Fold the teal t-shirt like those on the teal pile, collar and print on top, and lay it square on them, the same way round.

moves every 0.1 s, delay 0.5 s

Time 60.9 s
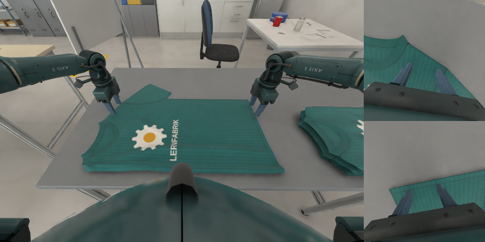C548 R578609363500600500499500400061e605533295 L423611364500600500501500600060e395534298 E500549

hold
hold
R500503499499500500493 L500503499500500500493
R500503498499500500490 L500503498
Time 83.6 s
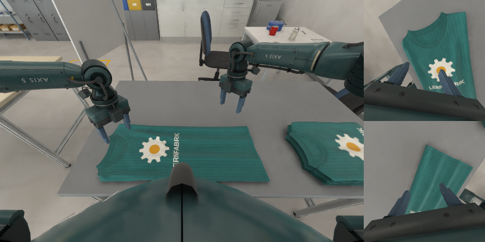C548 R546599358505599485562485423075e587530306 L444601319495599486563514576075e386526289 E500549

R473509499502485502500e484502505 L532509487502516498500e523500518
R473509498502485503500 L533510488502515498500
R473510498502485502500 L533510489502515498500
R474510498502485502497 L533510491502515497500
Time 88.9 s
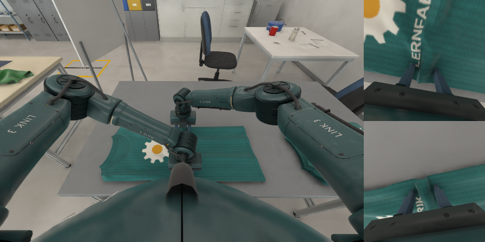C548 R499637355500600501600500498037e553553312 L501639302500600500600500499043e435549312 E500549

R501504500499500499500
hold
R501504500500500500490 L499504500499500500490
R501504500500500500490 L499504500499500500490
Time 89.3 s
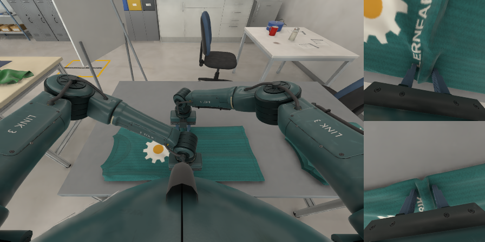C548 R499637355500600501600500499036e554553312 L501639302500600501600500499036e435549312 E500549

L499504500500500500494
L499504500500500500504
R501504499500500500492 L499504500500500500490
L499504500499500500490
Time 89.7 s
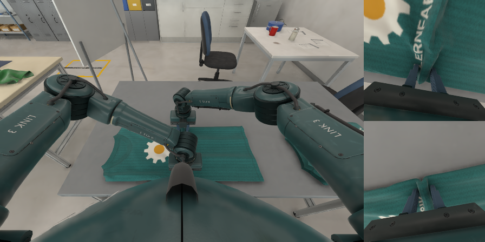C548 R499637355500600501600500499026e553553312 L501639302500600501600500499028e435549312 E500549

L499504500499500500490
L500504500500500500500
R501504500499500499493 L499504500500500500492
R501504500499500499493 L499504500500500500493
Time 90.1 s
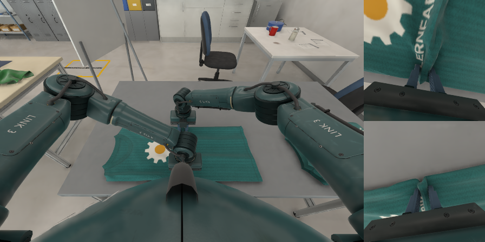C548 R499637355500600501600500499021e554553312 L501639302500600501600500499024e435549312 E500549

L499504500500500500495
L499504500500500500495
L499504500499500500495
hold
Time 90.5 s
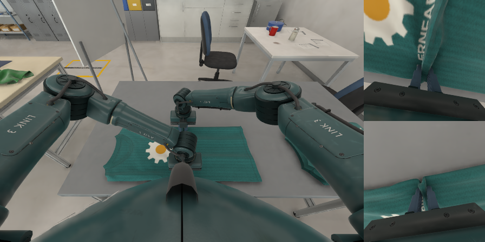C548 R499637355500600501600500499008e554553312 L501639302500600501600500499010e435549312 E500549

hold
hold
hold
hold
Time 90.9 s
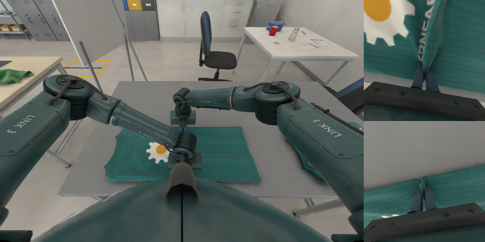C548 R499637355500600500600500499008e553553312 L501639302501600501600499499009e435549312 E500549

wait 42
R500499500 L499499499
R500493500 L498493499
R499488501 L499488500
R498485501 L499485500
R498483500 L498484499
R498483500 L497483500
R498482500 L497482500
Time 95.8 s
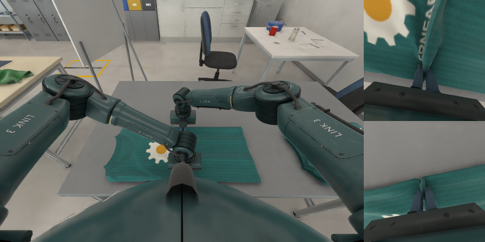C548 R499636354500600500600500499008e554552311 L500638302500600500600500499009e434548312 E500549

R496481500 L497481500
R495480500 L496480500
R494480500 L495479500e493483500
R493479500e497487501 L493479500
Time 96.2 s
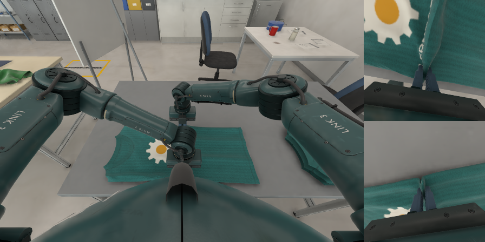C548 R498629354500600500600500499008e555548312 L500631302501600500600499499009e432544312 E500549

R493478500e495484501 L492478500
R492477501e496487500 L491477500
R492477500e497490500 L491478499
R492476500e497488501 L492477500
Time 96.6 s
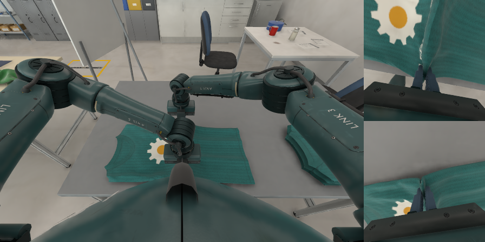C548 R496620354500600500600500499007e555543313 L498622302501600500600499499009e429538312 E500549

R492475500 L493475500
R494475501 L495475500
R496475500 L496475499
R498474500 L497474500500500501500
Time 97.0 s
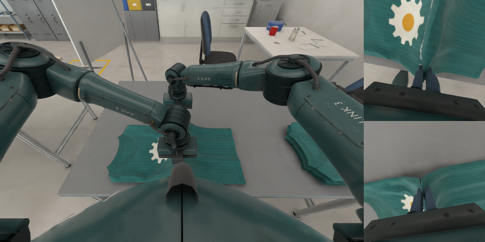C548 R493611354500600500600500499008e553538313 L494612302501600500600499499009e424531311 E500549

R499474500 L499474500
R499473501 L499474500
R499473500 L499473499
R499473500 L499473499
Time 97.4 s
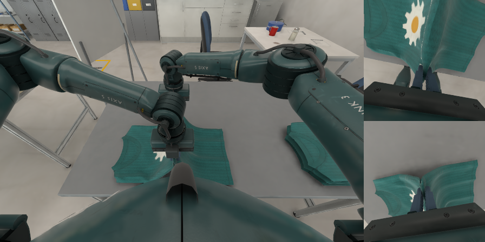C548 R490601354500600500600500499008e552533313 L492602302501600500600499499009e420526309 E500549

R499473500 L499473500
R500472500 L499473500500500500500
R500473500 L499473500
R499473500 L500473500
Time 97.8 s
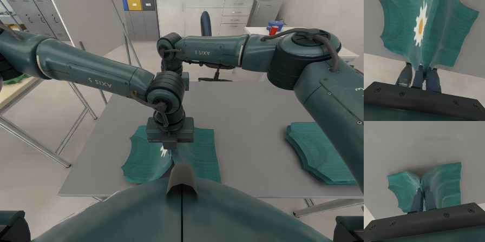C548 R490589354500600500600500499008e552527312 L492591302500600500600500499009e418519308 E500549

R499474500 L500473500
R500474501 L500474500
R500474500 L500475500
R500475500 L500475500
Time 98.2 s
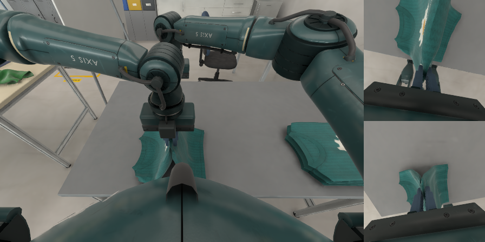C548 R490577354500600500600500499008e552521312 L491579302500600500600500499009e417514306 E500549

R501475500 L500476499
R501476500 L501476499
R501476500 L502477500
R501478500 L502478500
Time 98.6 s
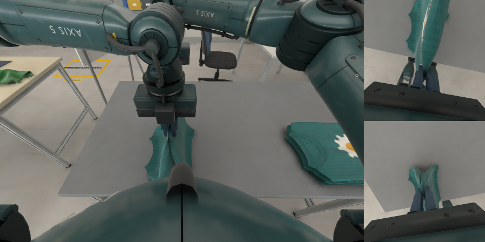C548 R490566354500600500600500499008e550516310 L491568302500600500600500499009e416509304 E500549

R502478500 L501478500
R502479500 L502479499
R502480500 L502480499
R502481500 L502482500
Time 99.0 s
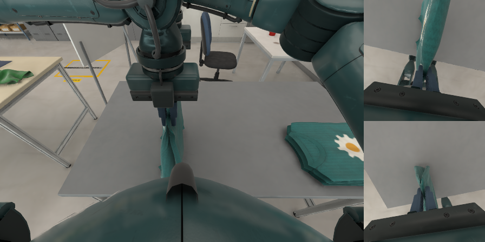C548 R490555354500600500600500499008e549511309 L492557302500600500600500499009e416504302 E500549

R502482500 L502483500500501500500
R502483500 L502484500
R502485500 L502484500
R501486500 L502486500
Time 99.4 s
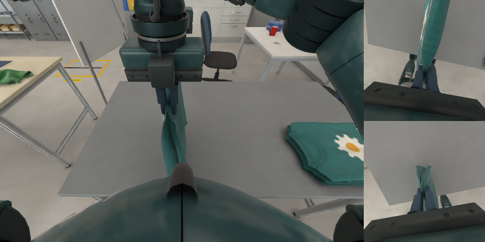C548 R491546354500600500600500499008e547508307 L492548301500600500600500499009e417500300 E500549

R501488500 L501488500
R501493500 L501493499
hold
L500500500
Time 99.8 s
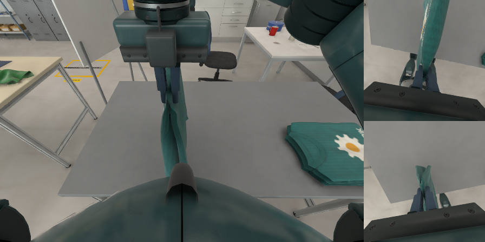C548 R492539354500600500600500499008e545505306 L493541302500600500600500499009e419498299 E500549

hold
hold
hold
hold
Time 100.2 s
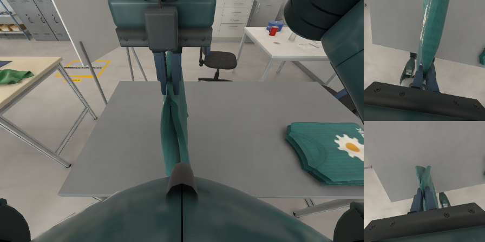C548 R492536354500600500600500499008e544503305 L494538301500600500600500499009e420496298 E500549

hold
R500499500
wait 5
R500500500
hold
hold
B500499500
B500497500
B500494500
B500491500
B499488500
B499486500
B500484500
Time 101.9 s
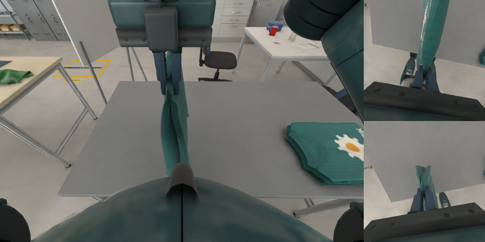C548 R492536354501600500600499499008e544503305 L494538301500600500600500499009e420496298 E500549

B500481500
B500479500
B500476500
B500474499
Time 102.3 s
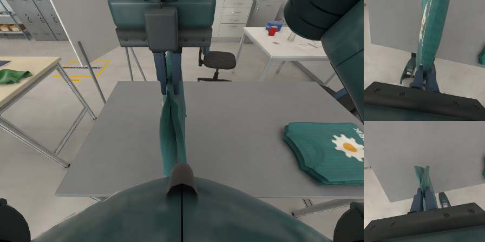C548 R492536354501600500600499499008e545503305 L494538301500600500600500499009e420496298 E500549

B500472499
B500471500
B500469500
B499467500
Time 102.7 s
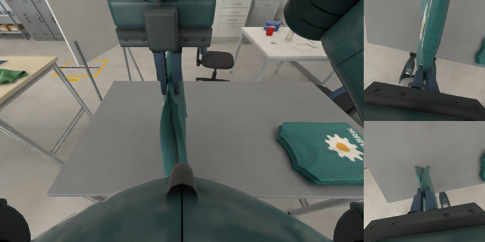C548 R492536354501600500600499499008e545503305 L494538301500600500600500499009e421496298 E500549

B499465500
B500464500
B500463499
B500462499
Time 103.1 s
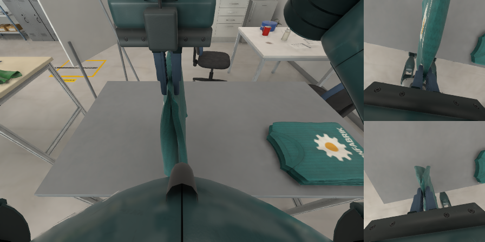C548 R492536354501600500600499499008e546503305 L494538301500600500600500499009e421496298 E500549

B500461500
B500461500
B499460500
B499460499
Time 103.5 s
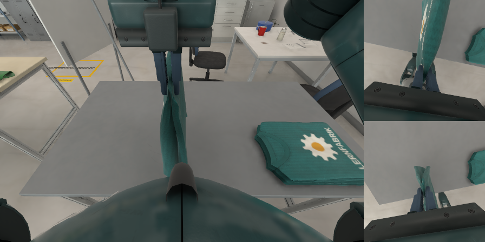C548 R492536354501600500600499499008e546503305 L494538301500600500600500499009e422496298 E500549

B500459499
B500459500
B500460500
B500461500
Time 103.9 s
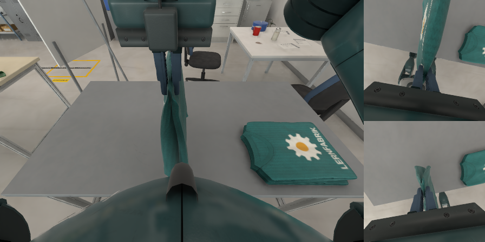C548 R492536354501600500600499499008e546503305 L494538301500600500600500499009e422496298 E500549

B500461499
B499461499
B499462500
B500464500
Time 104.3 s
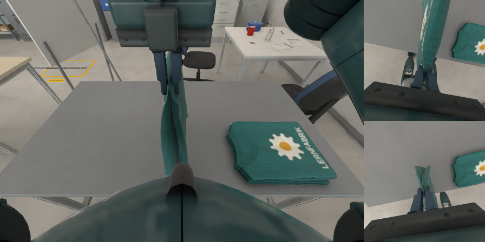C548 R492536354500600500600500499008e546503305 L494538301500600500600500499009e421496298 E500549

B500466500
B500467500
B500468500
B500470499
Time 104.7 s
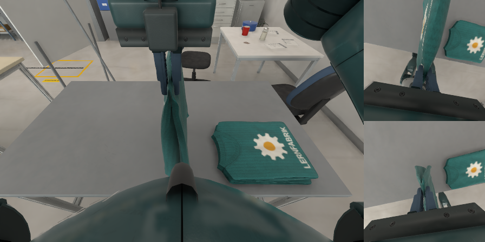C548 R492536354500600500600500499008e546503305 L494538301500600500600500499009e421496298 E500549

B499472499
B499474500
B500476500
B500478500
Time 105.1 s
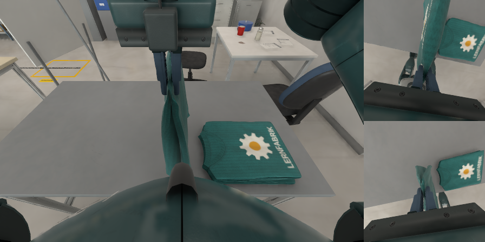C548 R492536354501600500600499499008e546503305 L494538301500600500600500499009e421496298 E500549

B500480500
B500483500
B500486500
B500488500
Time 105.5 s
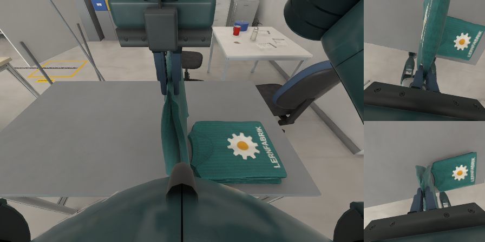C548 R492536354500600500600500499008e545503305 L494538301500600500600500499009e421496298 E500549

B500491500
B500494500
B500496500
hold
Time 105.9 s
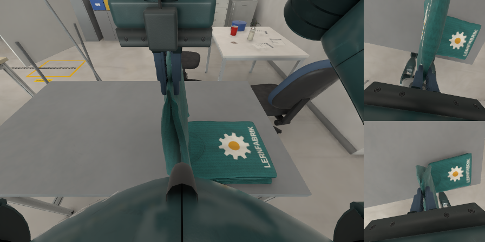C548 R492536354500600500600500499008e545503305 L494538301500600500600500499009e420496298 E500549

hold
hold
hold
hold
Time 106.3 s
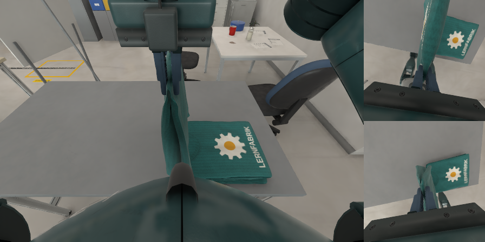C548 R492536354500600500600500499008e544503305 L494538301500600500600500499009e420496298 E500549

hold
hold
hold
hold
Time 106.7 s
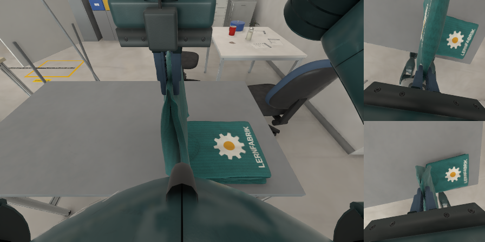C548 R492536354501600500600499499008e544503305 L494538301500600500600500499009e420496298 E500549

hold
hold
hold
hold
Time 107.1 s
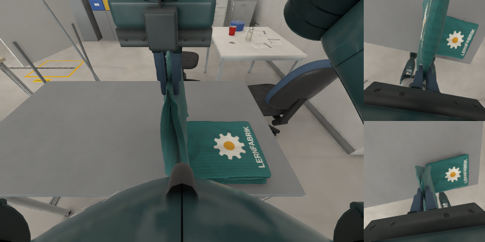C548 R492536354501600500600499499008e544503305 L494538301500600500600500499009e419496298 E500549

R497504500 L497504500
R493508500 L495508501500499500500
R491511500 L493511501
R492512500 L493512500
R494514500 L494513499
R496515500500500501500 L495515500
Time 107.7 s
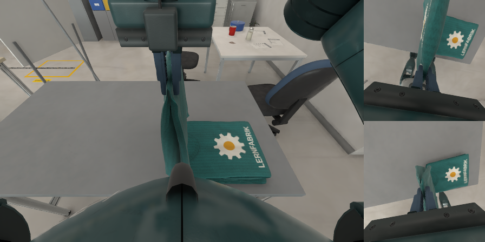C548 R492536354500600500600500499008e544504305 L493538301500600500600500499009e419497298 E500549

R497517499 L497517500
R499518499 L499518500500500501500
R501518499500500501500 L501518499500500502500
R505517499500500503500 L505516499500500502500
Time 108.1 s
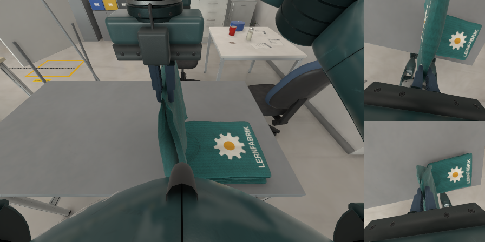C548 R488542354501600500600499499008e542506306 L490544301500600500600500499009e416499299 E500549

R511513499500500504500 L512513499500500503500
R518509499500500505500 L518509500500500505500
R522507499500500505500 L522507500500500505500
R523507500500500505500 L523506500500500504500
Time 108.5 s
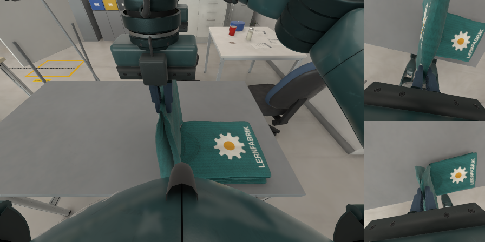C548 R488549354499600500600501499008e546509307 L490551301499600500600501499009e415502300 E500549

R522507500500500504500 L522506499500500504500
R521507500500499504500 L521506500500500504500
R520507499499500504500 L521507500500500504500
R520507499499500504500 L520507500500500503500
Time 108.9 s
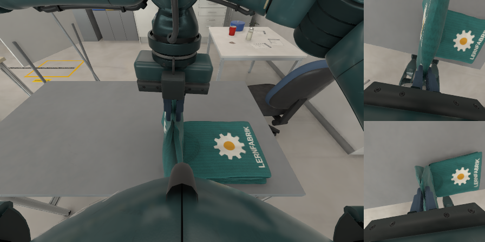C548 R494554354493600500600507499008e558512309 L496556301492600500600508499009e425502303 E500549

R520507500500500503500 L519507499501500503500
R519508500500500503500 L519507499501500503500
R518508500500500503500 L518508500500500503500
R517508500500500503500 L517509500500500503500
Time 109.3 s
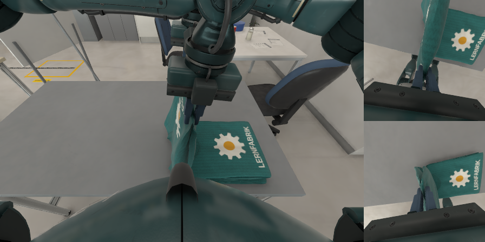C548 R504557354486599500599514500007e570514308 L506559301486599500599514499009e438502305 E500549

R515508500500500503500 L515509500500500503500
R514509499500500503500 L514508500500500503500
R513508499500500503500 L513508500500500503500
R512507500 L512507500
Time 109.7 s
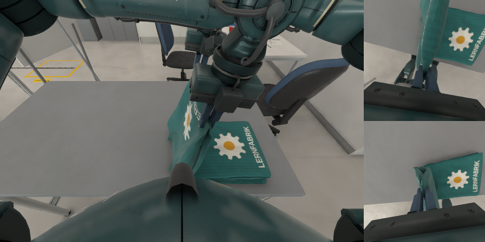C548 R512560354482598500598518500007e580517307 L514562301482598500598518499009e449503305 E500549

R510507500499500502500 L511507500500500502500
R508506500 L509506500
R505503500500500501500
R502501500
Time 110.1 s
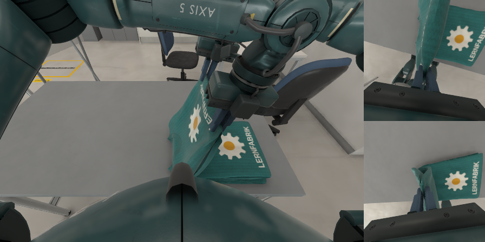C548 R518564354477597500597523500007e587521305 L520566301477597500597523499009e458505304 E500549

hold
L500500500
hold
hold
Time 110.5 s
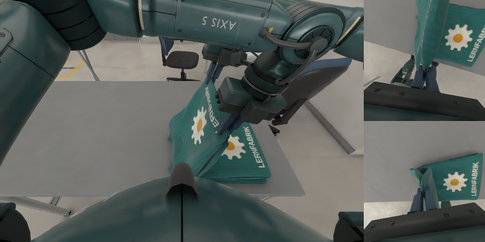C548 R522566354475597500597525500007e590522303 L524568301475597500597525499009e462506304 E500549

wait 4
R498499500 L499500500 B500498500
R497499500 L497500500 B500497500
R496500500 L496499500 B500496500
R495500500 L495499500 B500495500
R494500500 L493499500 B500494500
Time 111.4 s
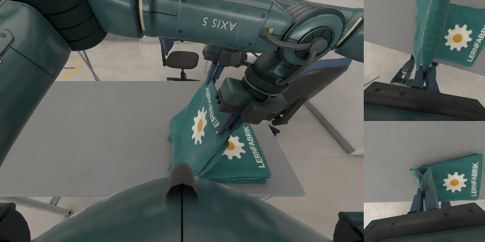C548 R522566354476597500597524500007e591523303 L524568301476597500597524499009e462506304 E500549

R493500500 L493500500500500501500 B500493500
R492500500 L492500500 B500492500
R491500500 L490500500 B500491500
R490500500 L489500500 B500490500
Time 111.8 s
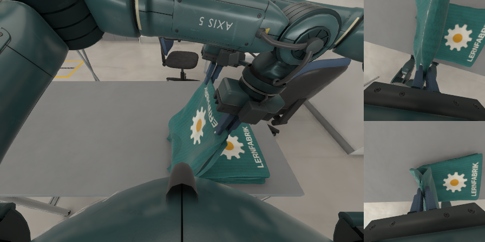C548 R520566354476597500597524500007e590522304 L522568301476597500597524499009e461506304 E500549

R488500500 L489500500 B500488500
R488500500 L488500500 B500487500
R488500500 L488500500 B500487500
R486500500 L486499500 B500487500
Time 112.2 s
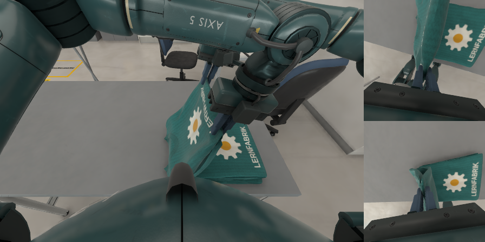C548 R516566354476597500597524500007e587522305 L518568301475597500597525499009e457505305 E500549

R485499501 L485499500 B500486500
R485499501 L485500501 B500485500
R485500500 L485500501 B499484500
R484500500 L484500500 B499484500
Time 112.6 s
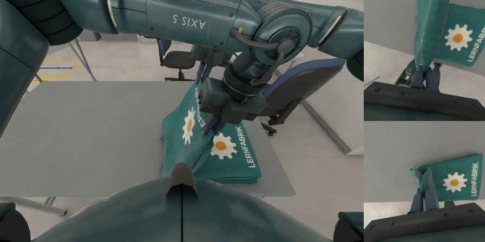C548 R511566354475597500597525500007e583522307 L513568301475597500597525499009e452505306 E500549

R483500500 L483500500 B500484500
R483500500 L483500500 B500484500
R483500501 L483500501 B500483500
R483500500 L483499500 B500483500
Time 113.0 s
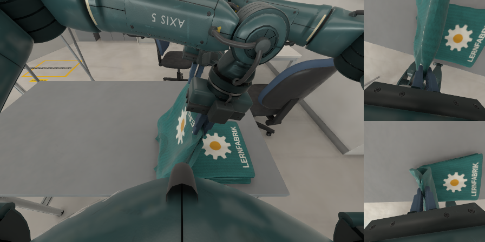C548 R505566354476597500597524499007e578522308 L507568301475597500597525499009e446504306 E500549

R483499500 L483499500 B500483500
R483500501 L482500500 B500483500
R482500501 L482500500 B500482500
R482500500 L483500500 B500482500
